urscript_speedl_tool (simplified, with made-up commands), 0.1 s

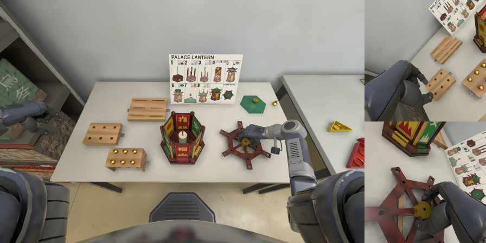R 340 710 326, -1 100 0, -85 0 53, 49, tips 15 15 124, 24 78 125, 7 78 125, -10 41 66, -21 39 59. L -428 415 243, 0 100 0, -26 0 -96, 11, tips 15 -28 125, 15 -66 126, 6 -43 74, -10 -40 66, -21 -39 60. Base. Head 0 57. Camera 748, 0 84 54, 100 0 0

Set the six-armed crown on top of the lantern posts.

right: speedl(in_tool([0.000, 0.000, 0.000, 0.00, 0.00, 0.00]), a=5)
right: rq_move(147)
right: set_thumb([0.001, 0.016, 0.000])
right: set_index([0.000, -0.023, 0.000])
right: set_middle([0.000, -0.024, 0.000])
right: set_ring([0.000, 0.000, 0.000])
right: set_little([0.000, 0.000, 0.000])
left: speedl(in_tool([0.000, 0.000, 0.000, 0.00, 0.00, 0.00]), a=5)
left: rq_move(227)
left: set_thumb([0.000, 0.000, 0.000])
left: set_index([0.000, 0.000, 0.000])
left: set_middle([0.000, 0.000, 0.000])
left: set_ring([0.000, 0.000, 0.000])
left: set_little([0.000, 0.000, 0.000])
set_base([0.000, 0.000, 0.00])
set_head([0.00, 0.00])
